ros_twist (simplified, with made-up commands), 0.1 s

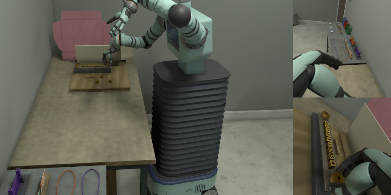R 412 -333 64, 0 0 -100, 61 -79 0, 24, tips 13 22 105, 18 58 106, 4 58 106. L 484 235 458, 76 -17 -63, -2 -97 24, 81, tips 13 10 103, 18 -89 104, 3 -89 105. Base. Camera 718 1663 860, -24 -85 -46, -96 26 2

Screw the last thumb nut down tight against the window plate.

right_twist: {linear: {x: -0.003, y: 0.001, z: -0.004}, angular: {x: -0.02, y: 0.01, z: 1.58}}
right_gripper: {position: 0.026}
right_thumb: {thumb_x: 0.000, thumb_y: 0.000, thumb_z: 0.000}
right_index: {index_x: 0.000, index_y: 0.000, index_z: 0.000}
right_middle: {middle_x: 0.000, middle_y: 0.000, middle_z: 0.000}
left_twist: {linear: {x: 0.000, y: 0.000, z: 0.000}, angular: {x: 0.00, y: 0.00, z: 0.00}}
left_gripper: {position: 0.081}
left_thumb: {thumb_x: 0.000, thumb_y: 0.000, thumb_z: 0.000}
left_index: {index_x: 0.000, index_y: 0.000, index_z: 0.000}
left_middle: {middle_x: 0.000, middle_y: 0.000, middle_z: 0.000}
cmd_vel: {linear: {x: 0.000, y: 0.000}, angular: {z: 0.00}}
